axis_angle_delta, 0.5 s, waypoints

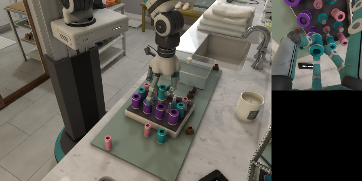R 583 5 175, 1 0 -100, 89 46 1, 24, tips 0 -19 145, 100 -33 140, 12 16 146, -12 16 146, -89 -29 145. Base. Camera 970 -501 672, -57 54 -62, 69 73 0

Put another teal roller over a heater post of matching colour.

position: -2.8 2.5 -2.4; rotation: 0.21 0.38 0.90 1.3; gripper: 0.9; thumb: 0.0 1.4 -0.8; index: 0.0 0.0 0.0; middle: -0.7 -1.2 -0.7; ring: 0.8 -1.0 -0.6; little: 0.0 0.0 0.0
